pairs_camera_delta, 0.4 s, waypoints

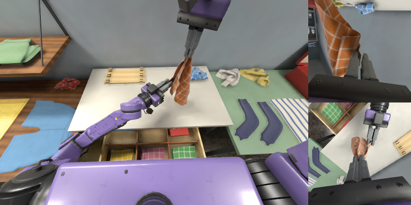R 107 -155 311, 0 53 85, -88 -40 24, 3. L 64 -89 475, 74 -57 35, -67 -63 39, 12. Base. Camera 649, 0 -53 -85

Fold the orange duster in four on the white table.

R: position x=+0 y=+0 z=+0 grip=+3 | L: position x=+2 y=+0 z=+0 grip=-12 | base forward=+1 left=+0 turn_left=+0.0
